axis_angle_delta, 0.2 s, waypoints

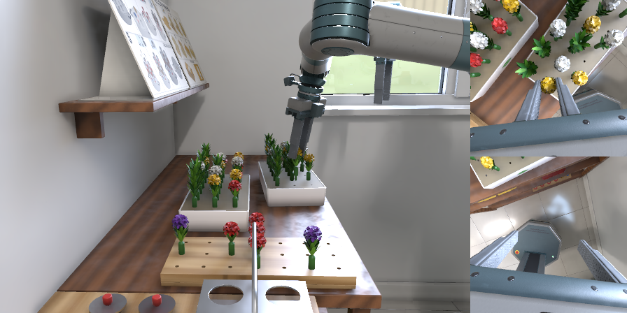R 412 -78 300, 0 0 -100, 0 -100 0, 128. L 591 207 156, 20 -5 -98, -23 -97 0, 30. Base. Camera 201 1231 401, 49 -84 -23, -86 -50 -1

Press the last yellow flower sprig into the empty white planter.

right position: 0.0 0.0 0.0
left position: 0.0 0.1 -0.2; gripper: 2.0
base: 0.0 0.0 0.0
